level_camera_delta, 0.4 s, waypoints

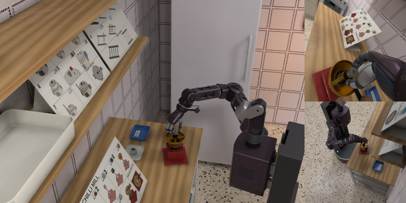R 92 1106 1461, 0 100 0, -83 -1 -56, 41, tips 12 13 104, 20 66 105, 5 66 105, -8 34 55, -18 33 50. Base. Camera 1281, -1 53 85, 100 3 0

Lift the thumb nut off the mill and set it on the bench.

R500500500500500500495t500505500i500495500m500496500r500500500l500500499 B500500500
